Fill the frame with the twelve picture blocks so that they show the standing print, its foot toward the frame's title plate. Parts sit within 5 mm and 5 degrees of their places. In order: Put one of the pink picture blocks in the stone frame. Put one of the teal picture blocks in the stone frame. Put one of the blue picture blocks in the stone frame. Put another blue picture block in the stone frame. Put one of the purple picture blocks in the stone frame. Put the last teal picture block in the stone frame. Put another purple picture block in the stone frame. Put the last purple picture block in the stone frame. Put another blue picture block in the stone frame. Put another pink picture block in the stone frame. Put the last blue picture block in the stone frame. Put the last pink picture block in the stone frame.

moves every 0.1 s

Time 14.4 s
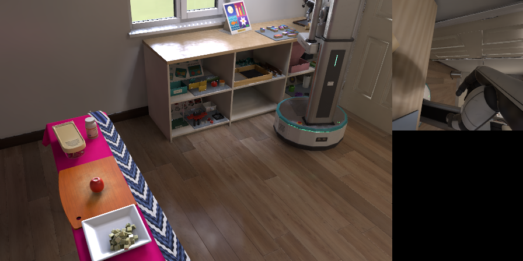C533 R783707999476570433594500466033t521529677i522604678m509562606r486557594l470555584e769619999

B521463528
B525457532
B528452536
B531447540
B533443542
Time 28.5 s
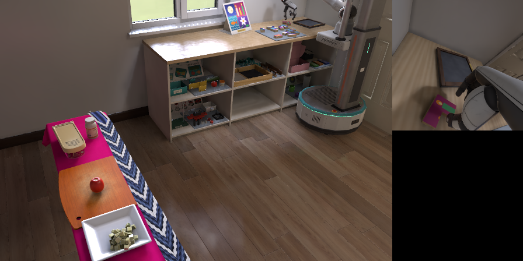C533 R751725999500600500600500492032t521529677i522604678m509561605r486557594l470556584e781644999

Rt500490502i501513503m499499514
Rt500475502i502527502m498517546
Rt500463500i507535499m497559566
Rt501471498i508528497m499576553
Rt501481496i509516497m502558521
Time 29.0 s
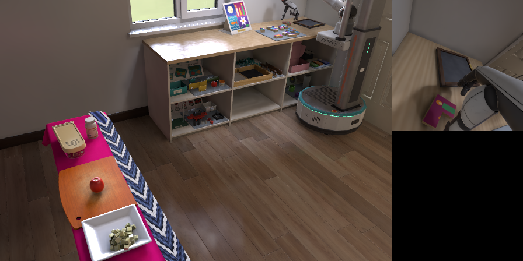C533 R751725999500600500600500492115t521492677i528643679m506615676r486557594l470556585e781644999

Rm503530501
Rm502516499
hold
hold
Rt500505501i500492501m500491500
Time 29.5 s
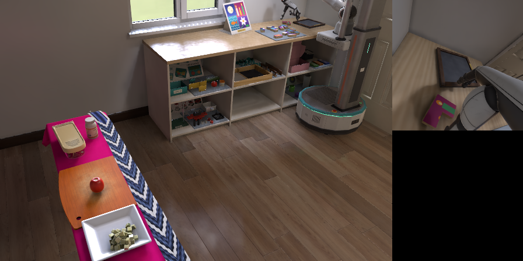C533 R751725999500600500600500492136t522485675i534648677m509649678r486557594l470556584e781644999

Rt500511501i500486501m500488500
Rt500513501i500487500m500488500
Rt500513500i500489500m500489500
Rt499512500i500488500m500488500
Rt499512500i500488500m500488500
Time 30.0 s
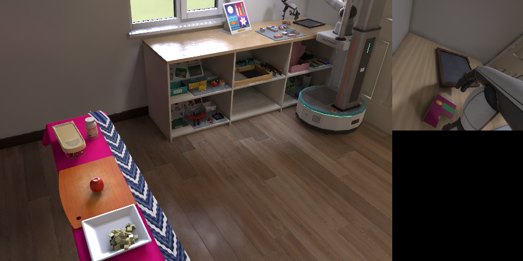C533 R751725999500600500600500492100t521505677i533625678m509627678r486557594l470556584e781644999

Rt500513500i500489500m500488500
Rt500511500i500488500m500488500
Rt500510500i500488500m500488500
Rt500510500i500488500m500488500
Rt500510500i500495500m500489500
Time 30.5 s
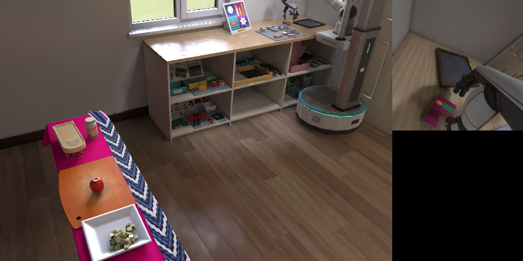C533 R751725999500600500600500492063t521523677i533606678m509608678r486557594l470556584e781644999

Rt500509500i500495500m500495500
Rt500498500i500499500
Rt500502499i500495499m500497499r500500498l500500499
Rt500501500i500498500m500498500r499500500l500500501
Rt500505500r500500501l500500501
Rt500502500r500500501l501500500
